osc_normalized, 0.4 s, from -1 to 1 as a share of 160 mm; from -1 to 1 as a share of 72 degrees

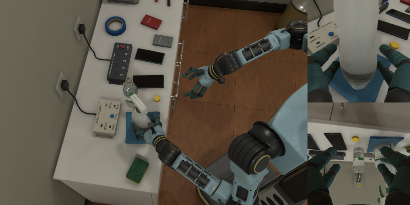R 456 121 155, 36 51 -78, -82 57 0, 75, tips 18 -46 131, 19 46 131, -19 45 131, -19 -45 131. L 456 360 85, 89 -5 -46, -6 -100 0, 75, tips 18 44 131, 19 -47 132, -19 -45 132, -19 44 132. Camera 22 589 1314, 36 -23 -90, -58 -81 -2

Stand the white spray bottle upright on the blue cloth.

[0.000, 0.000, 0.000, 0.000, 0.000, 0.000, -0.34, 0.000, 0.000, 0.000, 0.000, 0.000, 0.000, 0.000, 0.000, 0.000, 0.000, 0.000, 0.000, -0.290, 0.018, 0.057, 0.000, 0.000, 0.000, -0.88, 0.000, 0.027, 0.001, 0.000, -0.006, -0.003, 0.000, -0.013, 0.000, 0.000, 0.028, 0.000]
